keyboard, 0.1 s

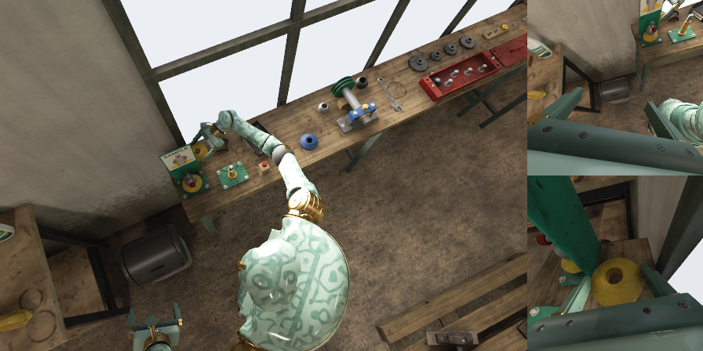R -245 1286 568, -67 56 -49, -59 0 81, 86. L -282 996 -74, -34 74 57, 93 35 10, 110. Base. Camera 1355, 4 94 33, 100 -4 0

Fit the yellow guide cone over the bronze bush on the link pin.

R> d16 r13 s7 q4 x10
